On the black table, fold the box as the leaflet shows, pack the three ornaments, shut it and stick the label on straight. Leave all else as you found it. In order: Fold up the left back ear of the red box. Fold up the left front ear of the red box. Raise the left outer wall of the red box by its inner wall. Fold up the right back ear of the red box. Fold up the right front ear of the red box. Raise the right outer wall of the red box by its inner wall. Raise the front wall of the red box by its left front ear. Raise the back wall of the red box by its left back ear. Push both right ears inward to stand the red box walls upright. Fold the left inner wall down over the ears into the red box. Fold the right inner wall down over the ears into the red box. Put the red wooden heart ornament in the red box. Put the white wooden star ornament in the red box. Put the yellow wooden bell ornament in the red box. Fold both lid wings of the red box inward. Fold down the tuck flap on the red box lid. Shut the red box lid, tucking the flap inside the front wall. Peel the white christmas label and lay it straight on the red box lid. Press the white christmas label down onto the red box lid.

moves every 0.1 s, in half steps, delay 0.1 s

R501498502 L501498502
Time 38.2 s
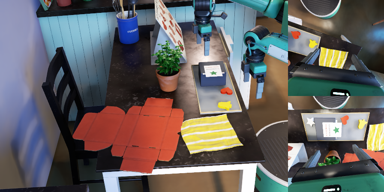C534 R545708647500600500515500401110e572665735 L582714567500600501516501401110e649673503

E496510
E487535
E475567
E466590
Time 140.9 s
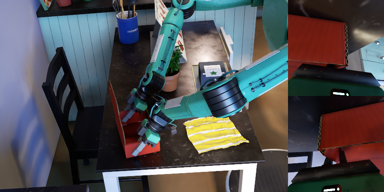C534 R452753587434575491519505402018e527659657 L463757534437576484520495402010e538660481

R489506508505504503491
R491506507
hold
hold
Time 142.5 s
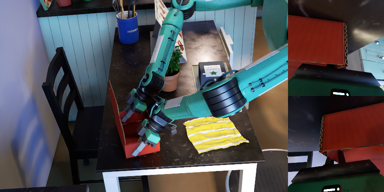C534 R451753587434574491519506402013e527659657 L463757534437575483520495402010e538660480

R497504505502506502494
R497502505504506501494
R497502505504506501495
hold
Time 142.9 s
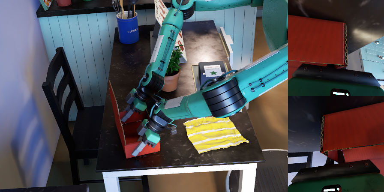C534 R451753587434575490520505402011e527659658 L463757534437575483520495402010e538660480

hold
hold
R499504506
R499506506e501520494
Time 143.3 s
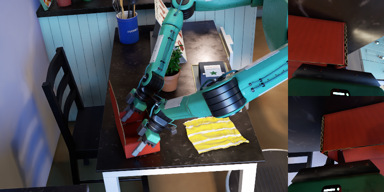C534 R451754587434575490520504402011e527660658 L463757534437575483520495402010e538660480

Re501524496
R499506506
hold
hold
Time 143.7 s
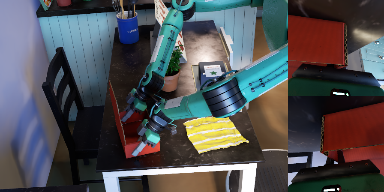C534 R451754587434575490520504402010e527661659 L463757534436575484519495402010e538660480

R497512505
R496518503e505528489
R496526503e505542489
R496536503e506544487
R496542503e505542481
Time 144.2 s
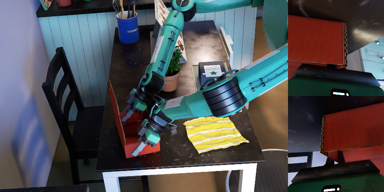C534 R451754587434574490520504402011e527665661 L463757534436575484519495402010e538660481

R497544505
R499546504
R499548504
hold
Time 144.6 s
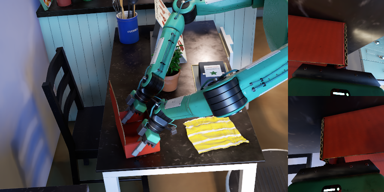C534 R451756587434575490520504402011e527667660 L463757534436575484519495402010e538660481

hold
R496526503
R496514503
R496510503
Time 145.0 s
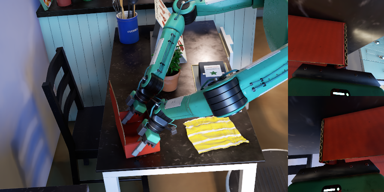C534 R451756587435575490520504402011e527667660 L463757534436575484519495402010e538660480

hold
hold
R496504503 L502504498
R501498504 L506498497
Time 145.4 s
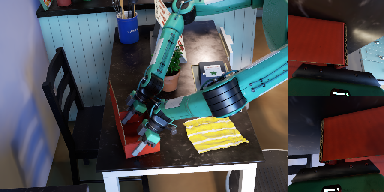C534 R451756587435575490520504402011e527667661 L463757534436575484519495402010e538660480

R523498505507508505500e499498490 L522498499494504503500
R548498507507510505500e500492500 L542498500494506503500
R560500508506510503500e500496502 L555498500494506503500e517514477
R560500508506512503500 L555500500494506501500e522524473
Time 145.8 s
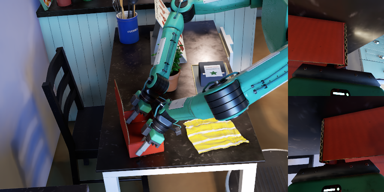C534 R459756587434574492517504402011e527665663 L470757534435574485516495401010e541661476

R558502510506512501500 L551500501496508501500e521522477
R552502511506512501500 L549500501496506501500e514508484
R532502510 L531500502e504506497
L514500502
